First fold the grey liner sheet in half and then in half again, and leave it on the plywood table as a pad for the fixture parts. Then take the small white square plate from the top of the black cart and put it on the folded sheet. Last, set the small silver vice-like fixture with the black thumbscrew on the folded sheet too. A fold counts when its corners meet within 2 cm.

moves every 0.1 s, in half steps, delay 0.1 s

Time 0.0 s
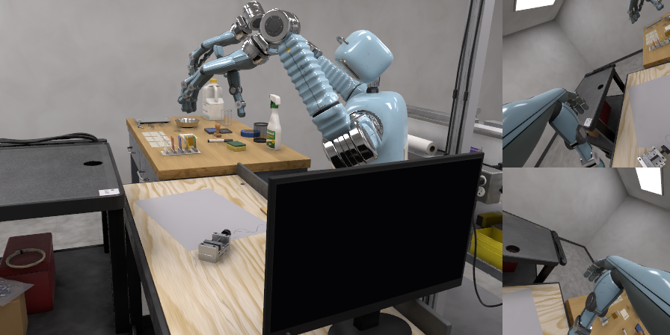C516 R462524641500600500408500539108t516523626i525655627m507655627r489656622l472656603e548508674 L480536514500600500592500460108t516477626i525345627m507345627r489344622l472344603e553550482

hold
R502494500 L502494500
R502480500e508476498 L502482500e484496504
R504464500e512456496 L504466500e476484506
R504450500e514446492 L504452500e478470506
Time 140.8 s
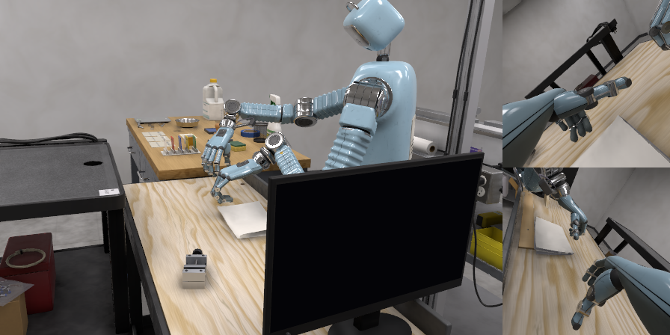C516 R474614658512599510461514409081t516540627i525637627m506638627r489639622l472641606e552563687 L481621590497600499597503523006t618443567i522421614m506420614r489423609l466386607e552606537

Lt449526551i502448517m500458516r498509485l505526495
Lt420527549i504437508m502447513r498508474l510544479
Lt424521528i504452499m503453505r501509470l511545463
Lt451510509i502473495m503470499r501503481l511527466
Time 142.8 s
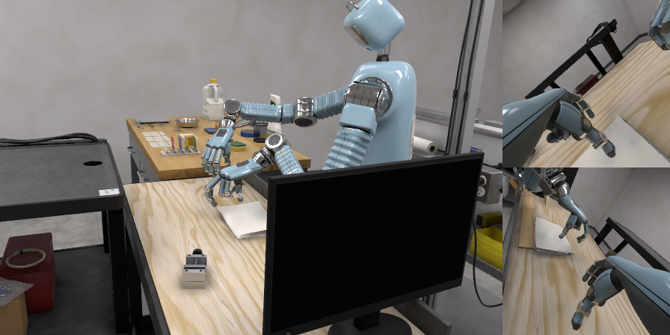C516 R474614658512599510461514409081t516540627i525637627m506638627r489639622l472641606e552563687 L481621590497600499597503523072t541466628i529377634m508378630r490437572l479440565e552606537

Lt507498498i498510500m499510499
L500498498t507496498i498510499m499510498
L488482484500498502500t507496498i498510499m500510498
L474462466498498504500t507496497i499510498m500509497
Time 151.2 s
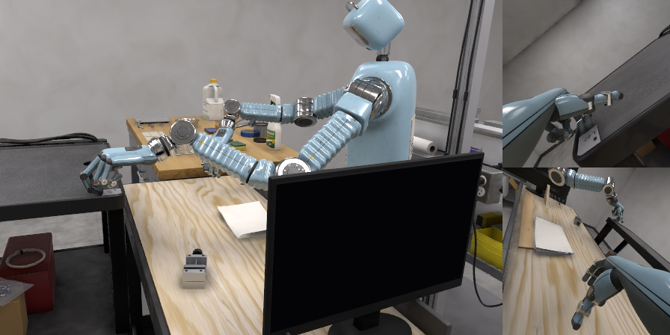C516 R473614657512599510461514409081t516540627i525637627m506638627r489639622l472641606e552563687 L409588513471595493589530535000t602427590i523411623m505410623r490437572l480439564e527579516

L506486502t501503500i500500501m501504497
L506484502t500499500i501500501m501505497
L508482504t500499500
L510480504t500501500m500507497
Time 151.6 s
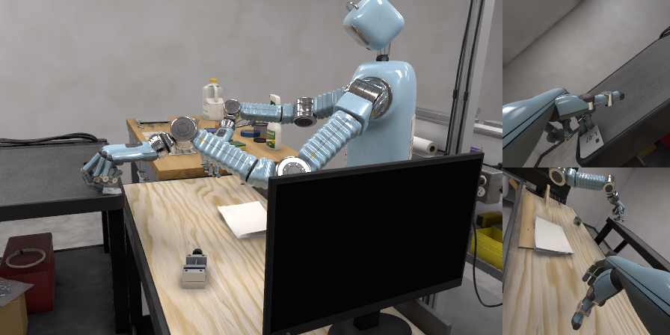C516 R474614657512599510461514409081t516540627i525637627m506638627r489639622l472641606e552563687 L409585513471595493589530535003t603429590i523410624m506409623r490437572l479440564e527579516

L512482506t501503500i501501499
L514484506t500502500i500501499
L514488506t500499500i500501498
L514490506t500499500i499502498m499507498
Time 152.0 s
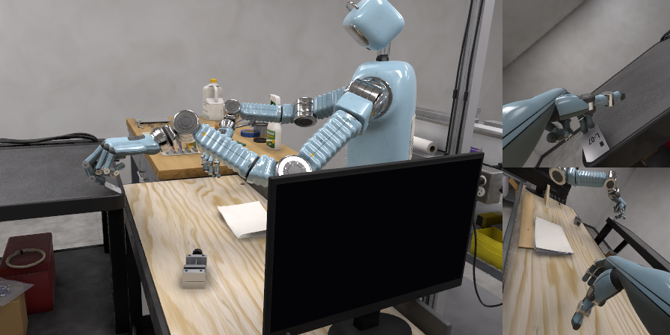C516 R474614657512599510461514409081t516540627i525637627m506638627r489639622l472641606e552563686 L411581514471595492589530535005t603431590i524410623m507410622r490437572l479440565e527578515

L514494506t500501500i499502498
Li499501500m499505500
Lt500501500i500499501m499504501
Lt500498500m499502502
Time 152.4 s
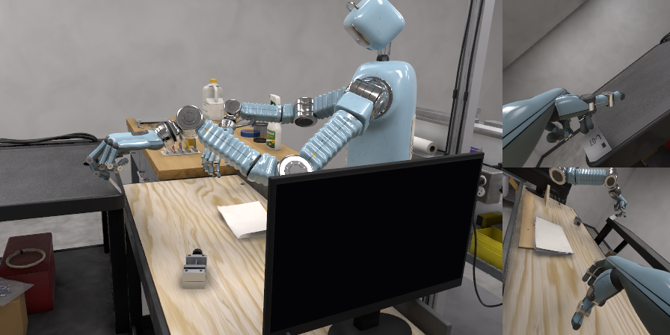C516 R474614658512599510461514409081t516540627i525637627m506638627r489639622l472641606e552563686 L412579515471595492589530535003t603431590i523412622m507411622r490437572l479440565e527578514

Li500499501m499502502
Lm499502502
Lt500499500m499502500
Lt500501500m499503497
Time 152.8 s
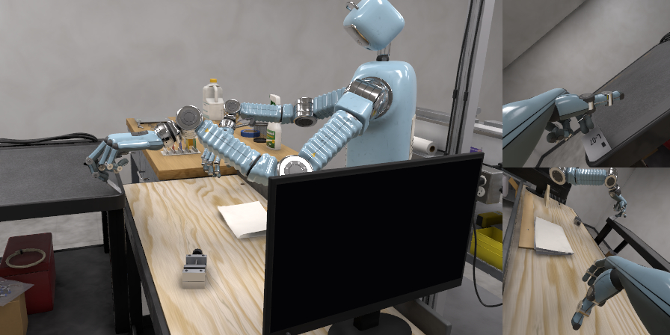C516 R474614658512599510461514409081t516540627i525637627m506638627r489639622l472641606e552563687 L412579515471595492589530535003t603429590i523411623m506409625r490437572l479440565e527578514

Lt500502500
Lm500505496
Lt500499500m501506496
Li501499501m500507496
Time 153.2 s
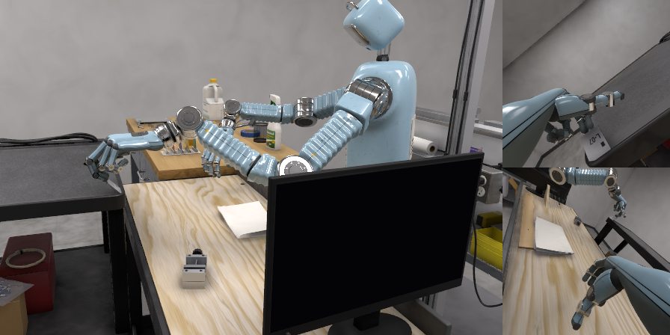C516 R474614658512599510461514409081t516540627i525637627m506638627r489639622l472641606e552563687 L412579515471595492589530535004t603431590i523411622m505409623r490437572l480439564e527578514

Lm500505497
Lt500501500m500498501
Lt500503500m501496503
Lt500501500i499500500m500496503
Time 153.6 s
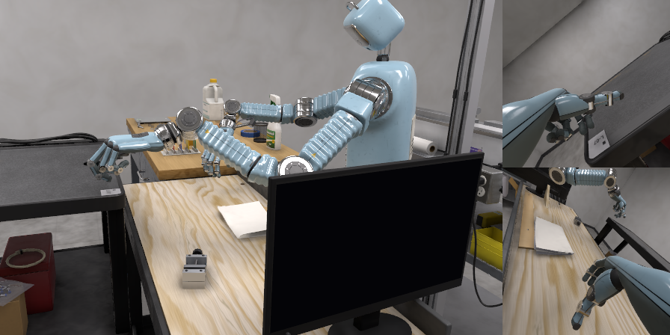C516 R474614658512599510461514409081t516540627i525637627m506638627r489639622l472641606e552563687 L413580515471596493589529535001t603429590i524410623m506413620r490437572l479440565e527578514

Lt503495495i498506497m500504497
Lt503496495
Lt503497495i499505497
Lt503497494i500503497
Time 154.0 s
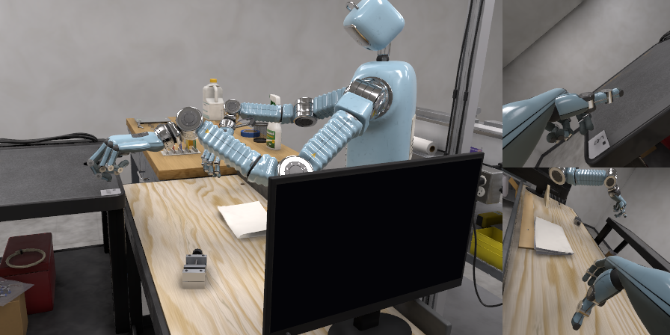C516 R474614658512599510461514409081t516540627i525637627m506638627r489639622l472641606e552563687 L413580515471596493589529535000t605427585i522415621m506416619r490437572l479440565e527578514

Lt502497494m500501499
Lt502497495i500501498
Lt501497497
hold
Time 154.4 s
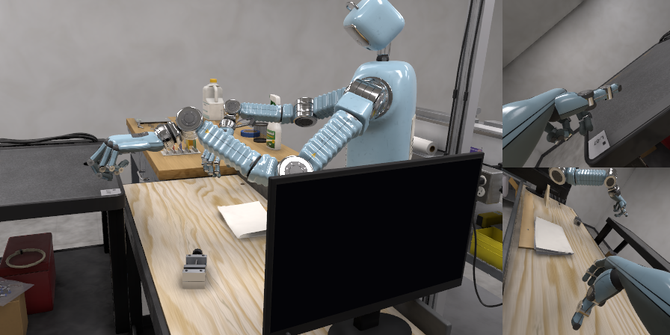C516 R474614658512599510461514409081t516540627i525637627m506638627r489639622l472641606e552563687 L413580515471596493589529535000t608424579i522418618m506416618r490437572l480439564e527578514

Lt500498500
Lt500501500
Lt500503500
Lt501505499
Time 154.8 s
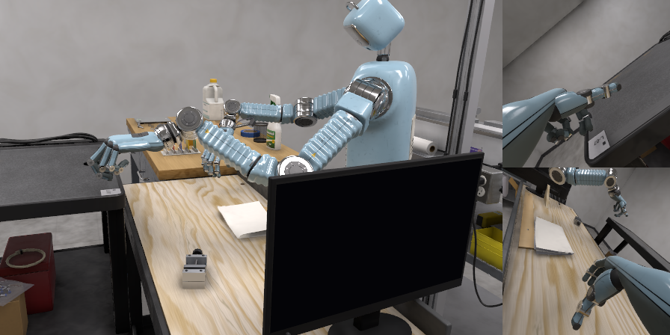C516 R474614658512599510461514409081t516540627i525637627m506638627r489639622l472641606e552563687 L412580515471596493589529535000t609423578i522418618m506417618r490437572l480439564e527578514

Lt502508499
L496502498500500502500t502508499
L486506496498500508500
L478508492496498512500
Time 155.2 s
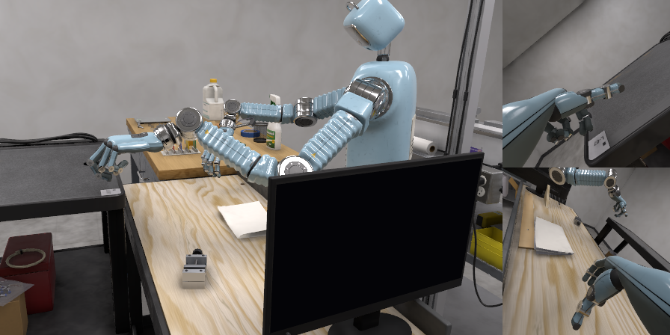C516 R474614658512599510461514409081t516540627i525637627m506638627r489639622l472641606e552563687 L412580514470595492589531535000t611431577i522418618m506417618r490437572l480439564e527578514

L474510490494498514500t500502500
L474514490494500514500
L478520492494500516500
L486524494494500514500t500501499
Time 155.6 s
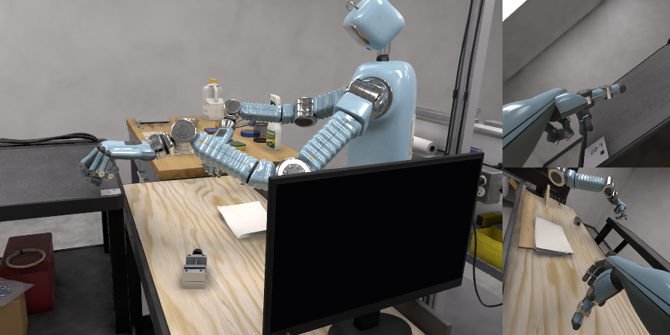C516 R474614658512599510461514409081t516540627i525637627m506638627r489639622l472641606e552563687 L405583512461591488585541534000t611434577i522418618m506417618r490437572l480439564e527580517

L494524496496500510500
L498516500t500501499
L500506500t500502499
L500500500
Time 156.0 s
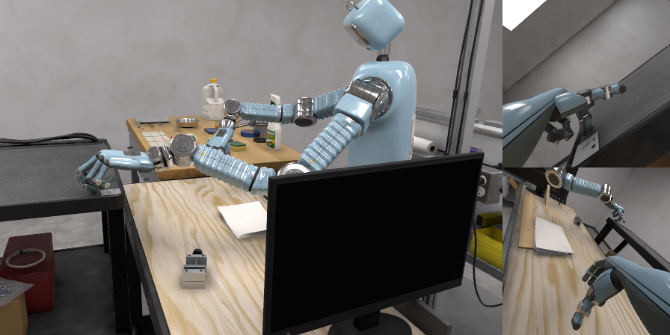C516 R474614658512599510461514409081t516540627i525637627m506638627r489639622l472641606e552563687 L403587511455588486582547533002t611435576i522418618m506417618r490437572l480439564e528583520

Lt499502500
hold
L502500500500498500500
L502504500498492500500
L502504502498490500500
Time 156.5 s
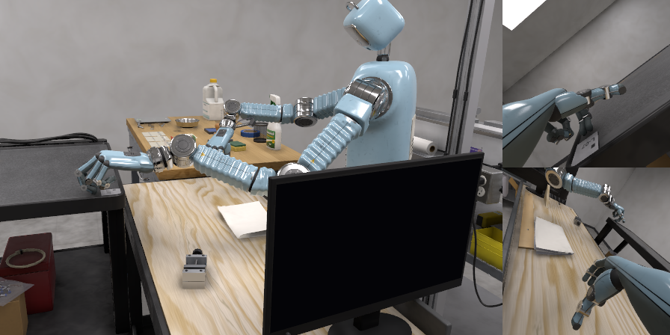C516 R474614657512599510461514409081t516540627i525637627m506638627r489639622l472641606e552563686 L404587511455588486582547534004t610437576i522418618m506417618r490437572l480439564e528584520

L504502504
L508500502
L510500502
L508502502
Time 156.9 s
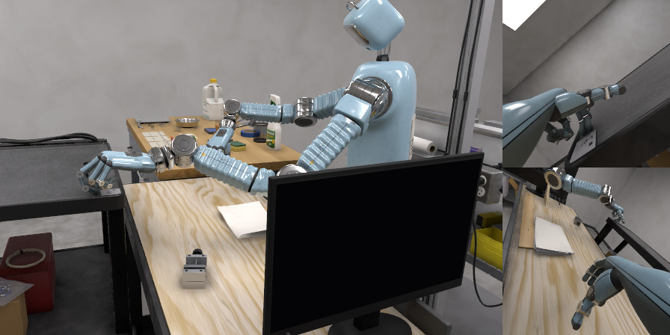C516 R474614658512599510461514409081t516540627i525637627m506638627r489639622l472641606e552563686 L405588512456588483580547537004t610437576i522418618m506417618r490437572l480439564e528585522

L508500504
L508498504
L506498502
L504500502
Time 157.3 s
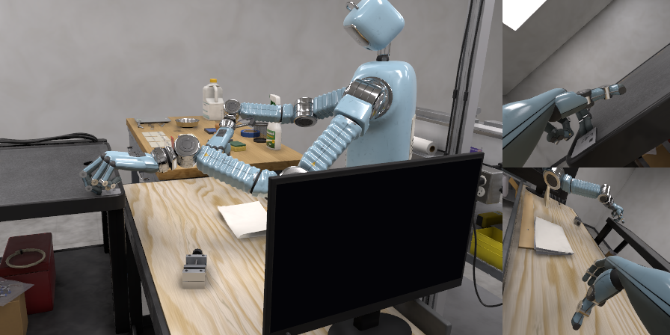C516 R474614658512599510461514409081t516540627i525637627m506638627r489639622l472641606e552563686 L406588512456588483580547537004t610437576i522418618m506417618r490437572l480439564e529586522

hold
L502500500
hold
Li500499500m500501500
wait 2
L502500500
Lm500501500
L504500500
Lm500502499
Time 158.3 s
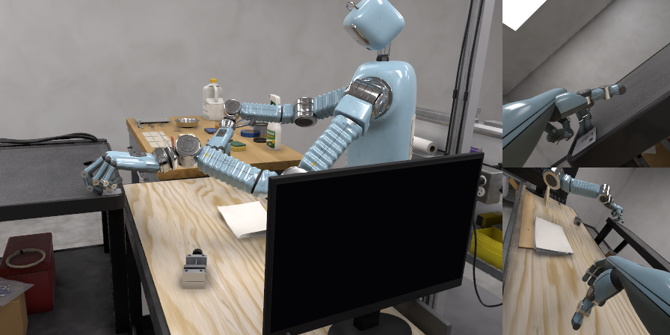C516 R474614658512599510461514409081t516540627i525637627m506638627r489639622l472641606e552563686 L407588512456588483580547537004t610437576i522417617m506417618r490437572l480439564e530586522

hold
L502502502
Li500501500m501503498
L502500502m501504498
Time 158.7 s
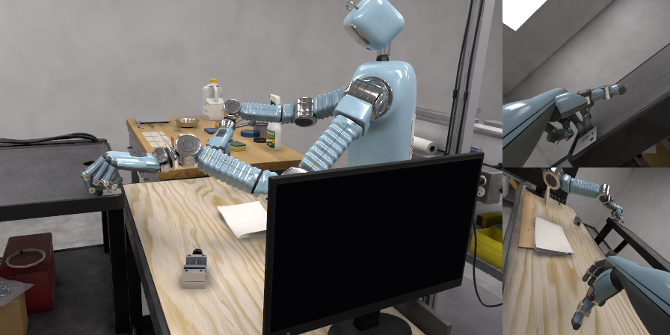C516 R474614657512599510461514409081t516540627i525637627m506638627r489639622l472641606e552563686 L407588512456588483580547536004t610437576i522417618m505416618r490437572l480439564e530587522

Lt497504505m501505497
Lt497504506
Lm501505497
Lt497503506
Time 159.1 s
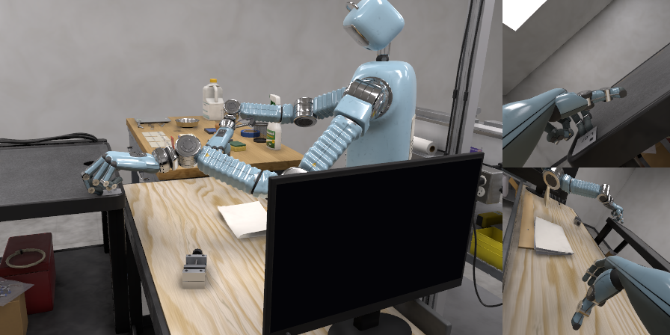C516 R474614657512599510461514409081t516540627i525637627m506638627r489639622l472641606e552563686 L407588512456588483580547536006t607439581i522417618m505417618r490437572l480439564e530586522

Lt495501505i500499500
Lt496499506m500504497
Lt497499506
Lt496499506m500503497
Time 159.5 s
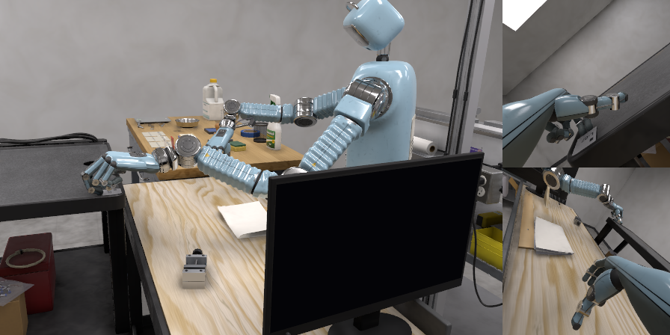C516 R474614657512599510461514409081t516540627i525637627m506638627r489639622l472641606e552563686 L407588512456588483580547536006t604439588i522417618m505417617r490437572l479440565e530586522

Lt496499506i500501500
Lt496499506m500502499
L504500502t496499506
Lt495499505m500502500
